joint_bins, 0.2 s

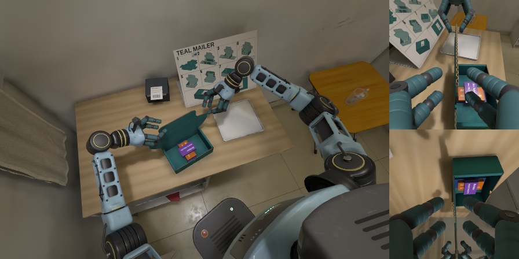R joints 48 49 -41 85 97 -82 -148, 536 -202 987, 7 64 -77, -99 14 3, 24, tips 19 -20 131, 19 19 130, -19 20 130, -19 -20 131. L joints 53 18 -33 65 96 -86 21, 565 30 1029, -10 -86 -50, -99 10 1, 30, tips 19 23 131, 19 -23 131, -19 -24 132, -19 23 131. Torso joints 735. Base. Camera 225 118 1701, 34 -26 -90, -62 -79 -1

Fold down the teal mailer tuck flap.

124 121 124 125 122 136 127 62 128 128 128 128 128 128 128 128 128 128 128 128 127 127 127 128 127 129 128 69 128 128 128 128 128 128 128 128 128 128 128 128 128 128 128 128
